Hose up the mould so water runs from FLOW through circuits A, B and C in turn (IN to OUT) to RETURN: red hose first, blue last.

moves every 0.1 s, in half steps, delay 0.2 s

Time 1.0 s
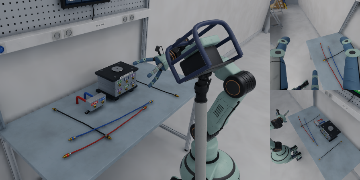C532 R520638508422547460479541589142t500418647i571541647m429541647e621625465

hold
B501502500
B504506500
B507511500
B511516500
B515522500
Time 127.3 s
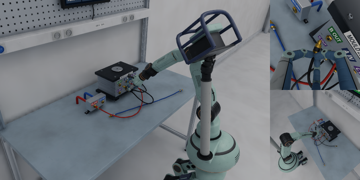C532 R497725623437574524528492596004t500488634i506503629m494510633e594628564

hold
Rm504491495
R500500500498502499500t500508495i499500500m505490494
R501502498497508497500i498499500m506489494
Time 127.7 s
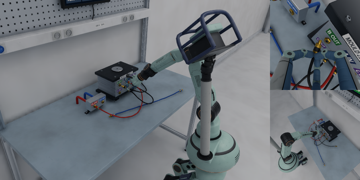C532 R496725624436572526529492595004t500489634i506503629m494510633e592629565

R501502498497516495500t500507495i499500500m505490494
R501502498497520495500t500507496i500500501m504490495
R501502498495520494500
R502502501497520497500
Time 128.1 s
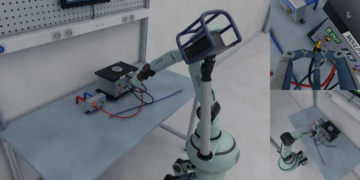C532 R496725623440574529536493593004t500489634i506503629m495511634e592629564

R502504501497520497500
R500504500497520497500
R500504500499524498500
R500506500501528496500
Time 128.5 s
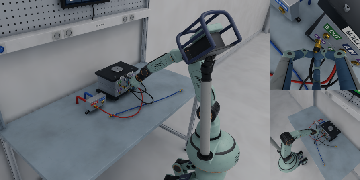C532 R496726623447577535549494587004t500489634i506503629m495511634e591629563

R498504501502530494500
R498502501503522497500
hold
hold
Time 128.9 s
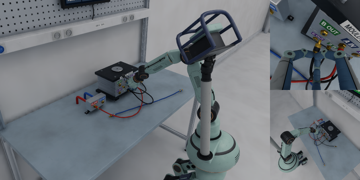C532 R496727624457578545565492576004t500489634i506503629m495511634e588630563

Rt500508495i498500500m505490494
R498498501i497499499m506489493
R489496507
R484494512t500509495
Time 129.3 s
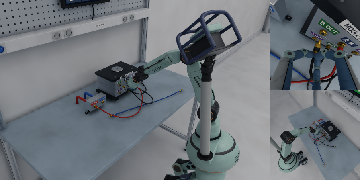C532 R496727624458578546566492575004t500489634i506503629m495511634e588631562

R484494512
R487496509
R491500508
R496506507
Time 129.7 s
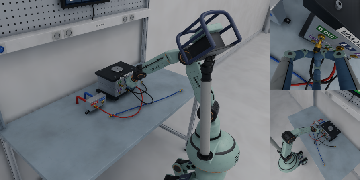C532 R493726626458578546566492575003t500489635i505503629m495511634e586632563

R498508508
R498508508
R496504505
R494500505
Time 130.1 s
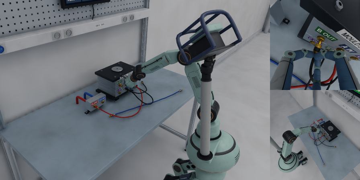C532 R492727627458578546566492575003t500489635i505503629m495511634e584633564

hold
hold
R492496506503500505500t500510493i496498498m508487491
R487492509504500507500t500514490i492496494m512484487
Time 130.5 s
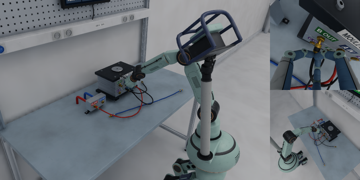C532 R492728628458578546566492575003t500489635i505503629m495511634e584633565

R479490513506500508500i491495493m513484485
R476490516506500508500t500514490
R473494519504500507500m510483487
R470498522503500505500
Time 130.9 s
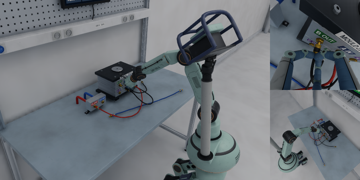C532 R490726628454575548566492575002t500491633i505503628m498512633e584633565

R467504526t500511494
R466510523t500506498i494496497m510488493
Rt500504499i496498498m507492497
Rt500505499i494497497m507491496
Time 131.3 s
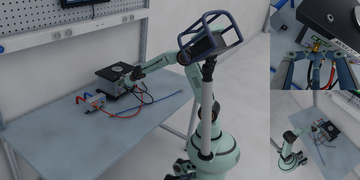C532 R487724631452572550566492574000t500495630i506503629m496507630e583634565

R503516497t500505498i493497496m508491495
R512514489m508490494
R520512483t500506497i491496495m508490493
R520508483t500507496i491496494m509490492
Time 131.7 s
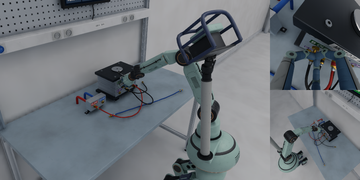C532 R487724631452572550566493575000t500495630i507503630m497507631e582634566

R512506489t500508495i490496493m510490491
Rt500509494i489495492m511489490
Ri490495492
Rt500509493i488495491m511489489
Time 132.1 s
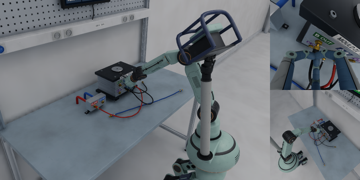C532 R490725628452573550566492575000t500494631i507503631m497506631e585633564

Rt500510493
Rm511489489
R495502503
R489502507
R486502511t500506496i492497495m507492494
R483504514t500509494i489495492m511490490
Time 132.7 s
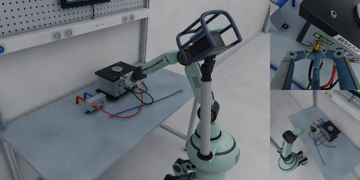C532 R489725629453573550566492575000t500495631i507503631m497506631e584633564

R480508517i488495491m511489489
R477510520
R477514520m511489490
R478514518t500509494
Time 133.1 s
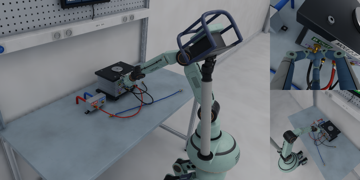C532 R487725630452573550566492574000t500494631i508503630m497506631e583634565

R481516515
R489518509
R500518500
R514516489
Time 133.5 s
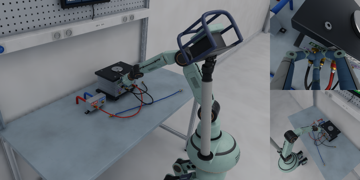C532 R485724632452572550566493574000t500495630i508503630m497506630e581635566

R525514480
R525508478m511489490
R515504486
hold
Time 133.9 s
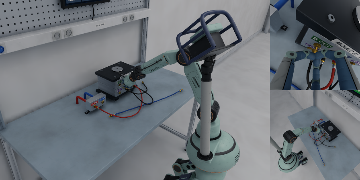C532 R489725629452573550566492575000t500495631i508503630m497506631e583634565

hold
hold
hold
R517484484498496499500m511490489
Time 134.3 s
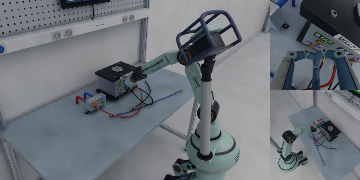C532 R490725628452573550566492575000t500495631i508502631m497506631e585633564

R532470470497492497500t500506495i491497493m508492492
R536474469502482494500t500496498i500502498m498498497
R526490476507472492500t500486502i509507502m487504501
R520502483509468490500t500485503i511508503m484505502
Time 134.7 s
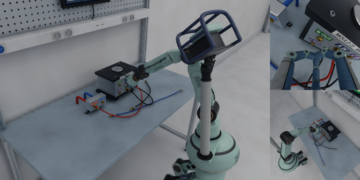C532 R494721624451574547563492578000t500494631i508502630m497506631e589630562

R519506485510468488500t500489502i510506503
R520506483513468485500i505503501m494503501
R519508485513468483500t500499499
R519510485511468483500i500501500
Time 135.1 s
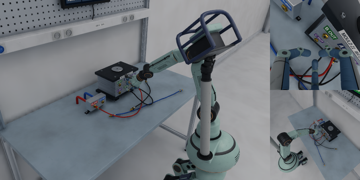C532 R499721620447574541542482589025t500479633i518510633m482510633e595627560

R517510486512470481500
R515510486510470480500
R515512486508468480500
R514512489506468479500
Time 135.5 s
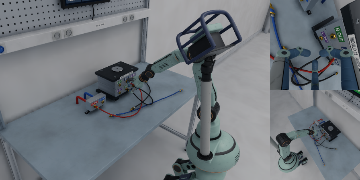C532 R503723617449578536518469593027t500478633i518511633m482511632e597626559

R514512489506470479500
R514512489504468478500
R514510489502468480500
R513512491497466482500
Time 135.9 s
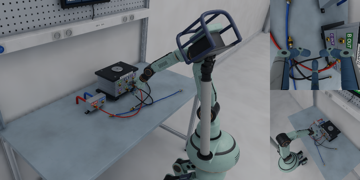C532 R506726614453584529491463593027t500478633i518511633m482511632e598626559

R513512491496466484500
R514512489496466484500
R514514489496466484500
R514516489496464486500
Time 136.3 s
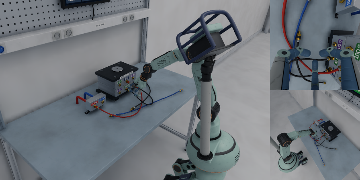C532 R509729612459590517464467587027t500478633i518511633m482511632e596627560

R513516491498464487500
R514518489498464487500
R510518488497466489500
R507520490497466489500
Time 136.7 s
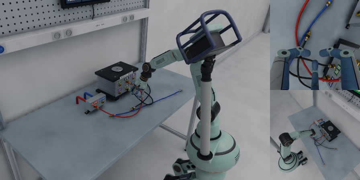C532 R512732609466594505439474575027t500478633i518511633m482511632e594628563

R509522490497464491500
R507524492494464492500
R502526492493466494500
R498534491490472497500
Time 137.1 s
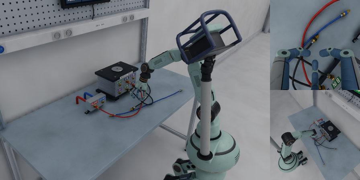C532 R515737606474596494419481556027t500478633i518511633m482511632e591630566

R496536493489480501500
R497522497
hold
R501500498500500500500
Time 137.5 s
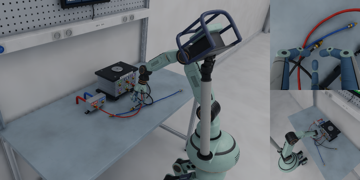C532 R514744605477596484410486542027t500478633i518511633m482511632e586634570

hold
hold
hold
R492520498
R485540495501502498500
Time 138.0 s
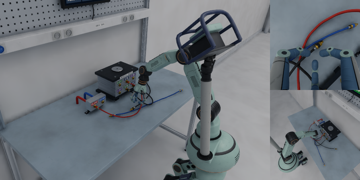C532 R514744604477596483410486541027t500478633i518511633m482511632e585635571

R483546495
R485540493502502499500
R489534495
R493526496499500502500t500505500i496497500m504497500
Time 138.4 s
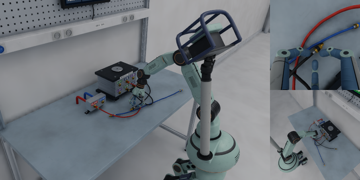C532 R511752604478596484410487542027t500478633i518511633m482511632e581638573

R498516499
R500506500t500505500i498499500m504497500
Rt500504500i501501500m504498500
R502504501t500504500m504498500
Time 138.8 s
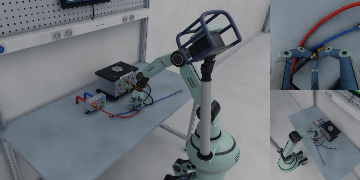C532 R510756603477596484411486542019t500483633i516509632m485509633e578640574

Rt500504500m504498500
Rt500499500m504498500
Rt500500499m501499499
Rt500503498i497498499m503498497
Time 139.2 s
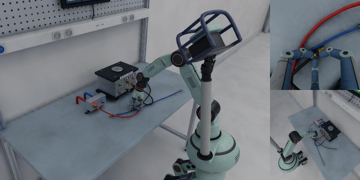C532 R510756603477596484411486542015t500486633i517510632m488507633e578640574

R500500500t500505497i494497497m506497495
R500494500t500506497i493496497m507496495
R500480500m507495495
R500468500t500504498i500500501m504495497
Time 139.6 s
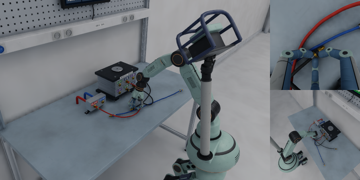C532 R510756603477596484411486542013t500486632i515509630m489507632e578640574

R500454500i500500501m505495497
R500450500
R500466500m505495496
R500488500
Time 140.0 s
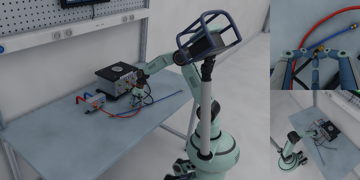C532 R510748603477596484411486542010t500487633i512507630m490508633e581638572

Rt500505497i499499500m506495495
R500500500i498499499
R501496498t500507496i496498498m508493493
R500478487494496507500m509493493
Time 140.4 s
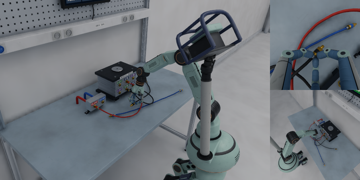C532 R510746603477596484411486542010t500487633i512507630m490508633e582636571

R497458474490492514500t500507495
R498450464486488519500m509492492
R499448456483486522500t500507495i499499501
R498454451481486521500t500508495i498499500m509491492
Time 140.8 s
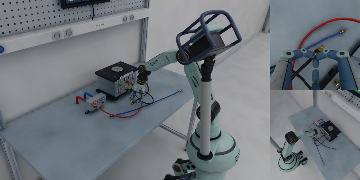C532 R510739599472593478410482540008t500487633i509506628m491508633e585634570

R497460449482486520500
R498470451485488514500
R501474461489494509500
R509478492494508505500
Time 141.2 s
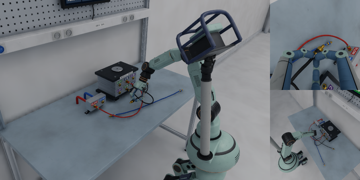C532 R509730588461585463410473533006t500488633i507504627m492509633e591630566

R513480525499522502500
R513482539502530501500
R511484539502536499500
R508486536503538497500t500507496i501500501m508491493
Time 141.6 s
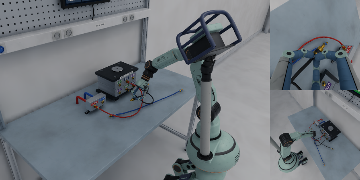C532 R511725588455582465414471542005t500488633i507504627m492509633e595628564

R505488533505536497500t500506497i502501502m506492494
R501490532504536499500
R499494531504536499500m507491494
R495496530504536499500i501500502
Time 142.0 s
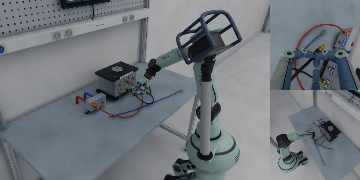C532 R512722596448583480428470563005t500489633i507504627m492509634e600626560

R491496529506536500500
R492498527507536498500
R491500524507536498500t500507496i500500501
R489500524508536502500
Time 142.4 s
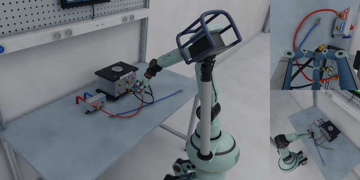C532 R510721603445584497448468579005t500488633i507504628m492509634e602624558

R487502523507536504500
R487504523505536506500t500508495i499499500m508490492
R485506523502536509500t500507496i500500501m507491493
R482510524501536511500
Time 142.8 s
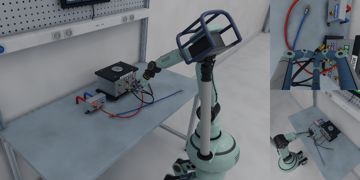C532 R508721609446583516470464588005t500489634i507504628m492509634e603624557

R480510523498534512500
R478510525494534513500t500507495i500500501m508490492
R475510526492534512500
R472508529491534510500
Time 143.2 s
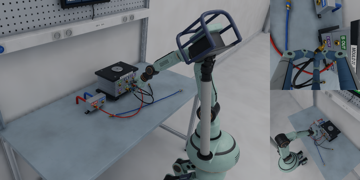C532 R504723615445578529497463593005t500489634i507504628m492510635e600625558

R470508531491532508500
R472508529498522506500
R477506527506514502500
R487502517
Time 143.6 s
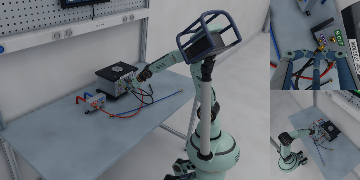C532 R498725621448577537521470593005t500489634i507504628m492510635e594628561

hold
hold
hold
R491498508
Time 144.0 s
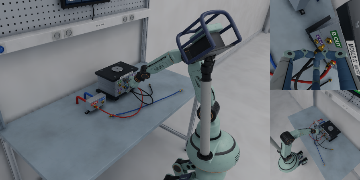C532 R495726624449576541524467591005t500489634i507504628m492510635e590630563

R483496514
R483496514
R488498511
R493502508
